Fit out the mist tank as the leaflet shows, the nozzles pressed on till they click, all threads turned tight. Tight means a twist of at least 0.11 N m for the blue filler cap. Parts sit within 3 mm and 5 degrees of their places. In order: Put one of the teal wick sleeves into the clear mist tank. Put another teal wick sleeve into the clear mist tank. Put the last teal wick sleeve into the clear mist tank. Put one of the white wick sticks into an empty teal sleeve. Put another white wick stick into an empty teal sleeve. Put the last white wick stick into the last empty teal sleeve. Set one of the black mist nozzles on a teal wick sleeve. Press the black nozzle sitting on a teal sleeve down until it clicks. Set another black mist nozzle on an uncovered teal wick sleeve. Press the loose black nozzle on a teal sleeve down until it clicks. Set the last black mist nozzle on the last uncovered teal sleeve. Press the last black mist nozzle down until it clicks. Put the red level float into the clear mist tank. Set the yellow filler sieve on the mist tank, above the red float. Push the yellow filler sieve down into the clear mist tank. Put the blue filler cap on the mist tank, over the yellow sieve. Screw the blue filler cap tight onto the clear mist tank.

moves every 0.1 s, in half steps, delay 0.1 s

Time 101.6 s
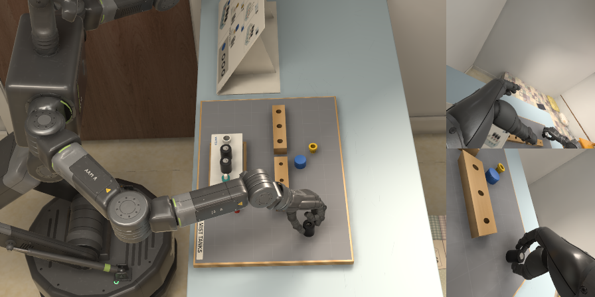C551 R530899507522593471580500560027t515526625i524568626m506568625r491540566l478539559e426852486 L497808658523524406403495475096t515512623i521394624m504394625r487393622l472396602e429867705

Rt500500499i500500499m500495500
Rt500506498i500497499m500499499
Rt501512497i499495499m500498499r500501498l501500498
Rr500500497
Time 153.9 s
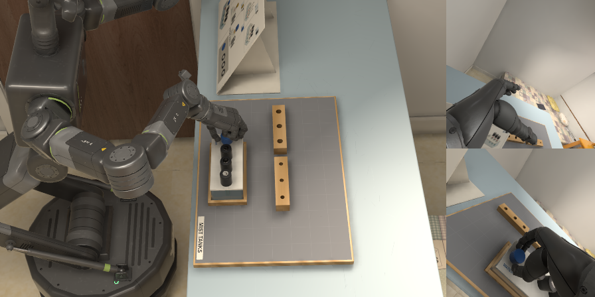C551 R479886572499600499596501527033t514522624i524571625m506570625r490540559l478541553e430820494 L497808658523524406403495475096t515512623i521394624m504394625r487393622l472396602e429867705

R499496498502418499500r500500505l501498505
R500498500503424500500
R500498500502426499500r500501503l501499503
R499498498500428500500r500500502e509530498
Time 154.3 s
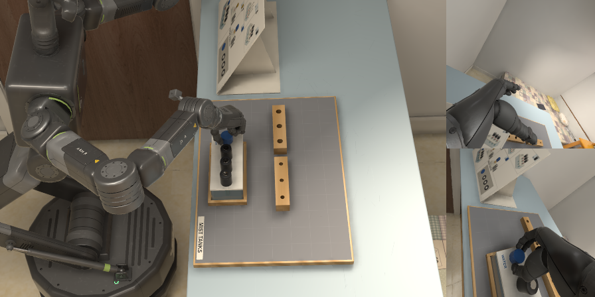C551 R479886572500600500565500576033t515523624i524571626m506570625r490540564l479539558e424824487 L497808658523524406403495475096t515512623i521394624m504394625r487393622l472396602e429867705

R499498498500444500500t500504500i500495500m501495500r500500502l500500501
R498498501502470499500r500500501
Rt500504500i500494500m500495500
Rt500499500i500499500
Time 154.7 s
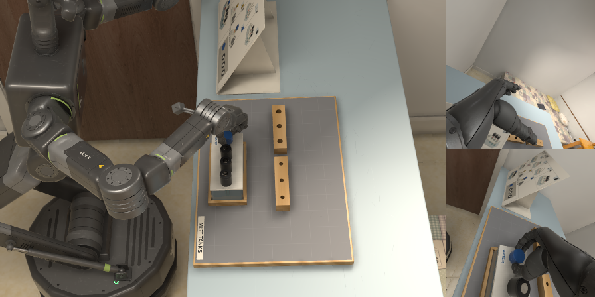C551 R479886572500600500538500593027t515525624i524568626m507567625r490540566l479539560e426829487 L497808658523524406403495475096t515512623i521394624m504394625r487393622l472396602e429867705

R497498500500510500500t501506499i500496499m500497499l500500499
R497498500500526500500t501513497i499494498m500495498r500500497l501500497
R498498497500546500500t502518495i499491497m500493496e490468500
R499498498500562500500m499493497r500500497
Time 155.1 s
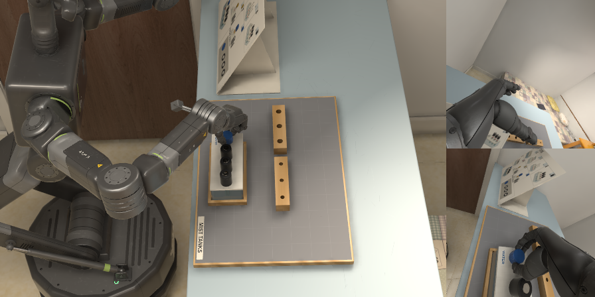C551 R479886572500600500549500587025t514526624i524567625m506566625r490540564l479539558e425828487 L497808658523524406403495475096t515512623i521394624m504394625r487393622l472396602e429867705

R497496500500566500500t502517496i499491498m499492497r500500497l501500498
R498498501500558500500r500500497l500500498
R500496500500540500500r500500497l500500498
R498496501500518500500r500500497l500500498
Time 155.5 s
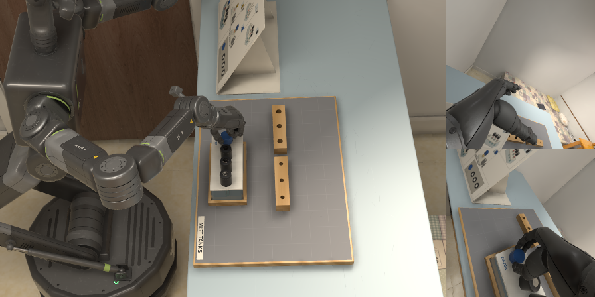C551 R479886572500600500580500560024t514527624i524566625m506565625r490540561l479539555e424821488 L497808658523524406403495475096t515512623i521394624m504394625r487393622l472396602e428867705

hold
Rr500501497l500501498
hold
hold
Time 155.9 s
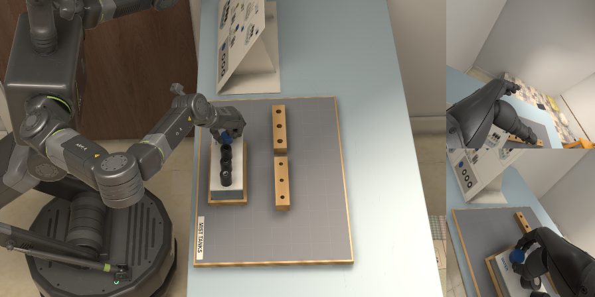C551 R479886572500600500583500556024t514527624i524566625m506565625r491540558l479540553e425821489 L497808658523524406403495475096t515512623i521394624m504394625r487393622l472396602e428867705

Rt503517495r499501499l500501499
hold
R499498498500506500500t503519494i498490497m500492497r499501499l500501499
R499498498500530500500m500491497r500502499e507484515
R497498500500556500500t503520494i498489497
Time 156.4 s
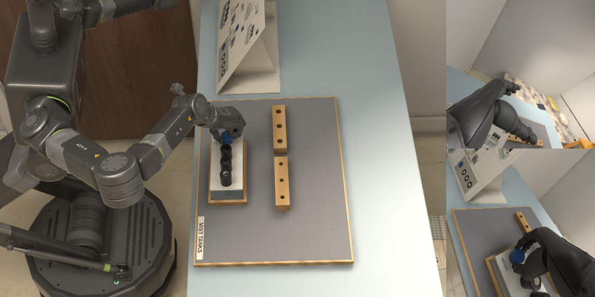C551 R479886572500600500584500555024t515527624i524566625m506565625r490541557l478541552e425821489 L497808658523524406403495475096t515512623i521394624m504394625r487393622l472396602e428867705

R498498501499570498500
R498496501499572498500
R498498501500558500500
R498498501500542500500e521482537
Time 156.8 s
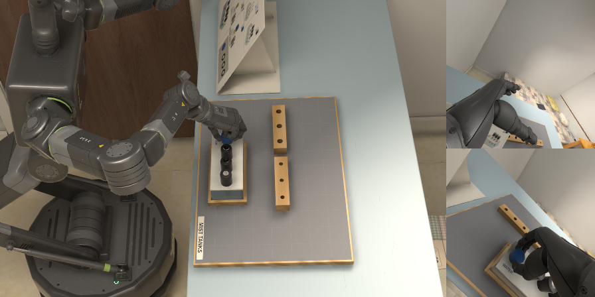C551 R479886572500600500599500514024t515527624i524566625m506565625r490543556l478542551e429817496 L497808658523524406403495475096t515512623i521394624m504394625r487393622l472396602e429867705

R500498500500534500500
R499498498500532500500
R497498500500532500500
R497498500500532500500
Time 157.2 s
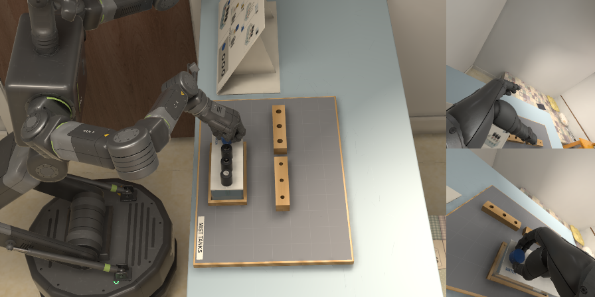C551 R479886572500600500599500487024t514527624i524566625m506565625r490543556l478542551e433814502 L497808658523524406403495475096t515512623i521394624m504394625r487393622l472396602e429867705

R500498500500534500500
R500498500498534501500
R497498500498532501500
R497498500500532500500
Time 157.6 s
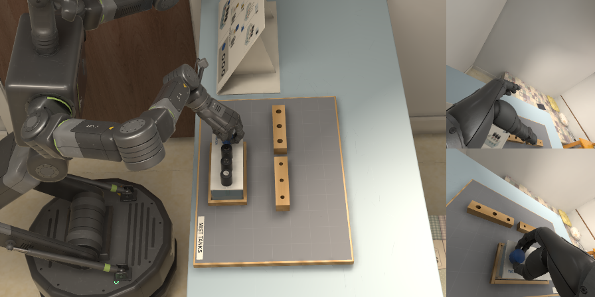C551 R479886572500600500593500464024t513527624i524566625m506565625r490543556l478542551e436813508 L497808658523524406403495475096t515512623i521394624m504394625r487393622l472396602e429867705

R499498498500532500500e512492531
R499498498500532500500t507519494m500490496
R499498498500534500500
R499498498500532500500
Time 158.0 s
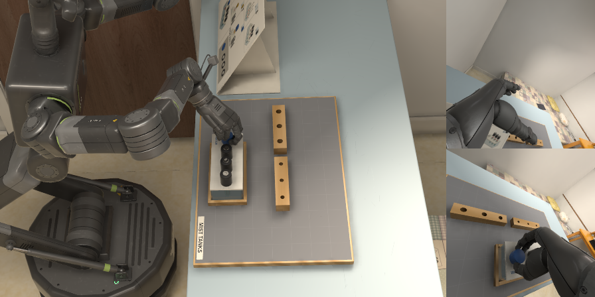C551 R479886572500600500583500444024t511527624i524565625m506566625r490543556l478542551e438812514 L497808658523524406403495475096t515512623i521394624m504394625r487393622l472396602e429867705

R499498498500524500500
R497498500500516500500t510520494i498491497
R497496500500512500500
R499496498500512500500t512520494
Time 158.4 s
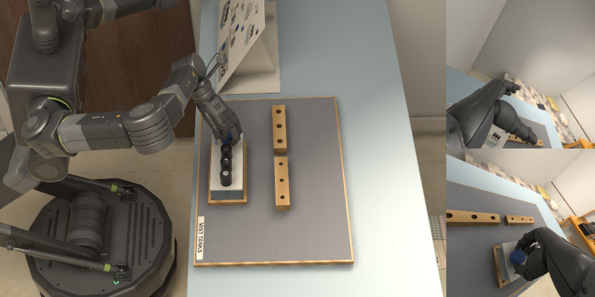C551 R479886572500600500572500430023t510527623i524565625m507566625r490543556l478542551e440812518 L497808658523524406403495475096t515512623i521394624m504394625r487393622l472396602e429867705

R499498498500512500500
R499498498500512500500
R499496498500512500500t513520494
R499496498500512500500
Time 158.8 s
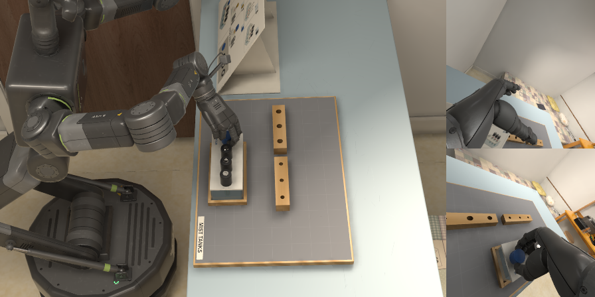C551 R479886572500600500566500425023t510527623i524565625m507566625r490543556l478542551e441813520 L497808658523524406403495475096t515512623i521394624m504394625r487393622l472396602e429867705

R499498498500512500500t514520494m499489496
R499498498500512500500
R499498498500514500500t515521494
R498498497500496500500
